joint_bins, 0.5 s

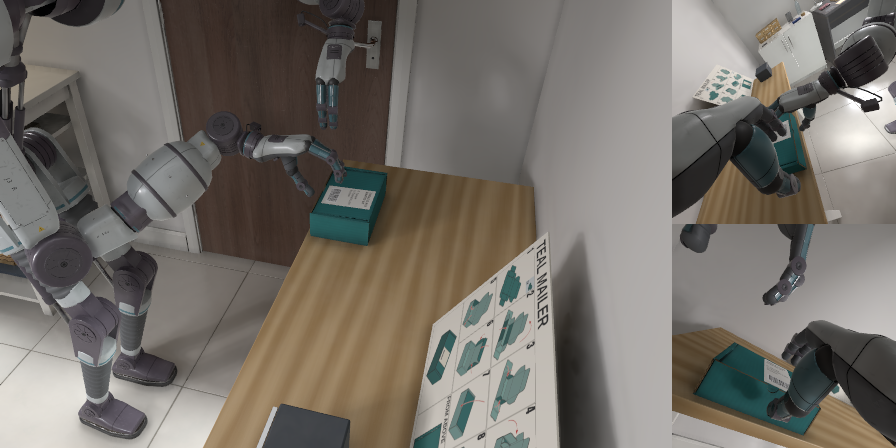R joints 31 3 -51 110 -53 -68 59, 641 131 890, 65 -3 -76, 76 -8 65, 81, tips 21 7 154, 30 108 155, 6 109 155. L joints 128 66 -122 109 -58 46 125, 616 270 999, 1 1 -100, -18 98 0, 79, tips 21 -8 153, 30 -108 155, 6 -108 155. Torso joints 497. Base. Camera 938 -922 1593, -19 77 -60, 97 25 2

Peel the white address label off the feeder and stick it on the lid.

120 151 130 184 144 104 103 174 128 128 128 128 128 128 128 128 128 128 128 128 128 128 128 128 171 128 128 128 128 128 128 128 128 128 128 128 128 128
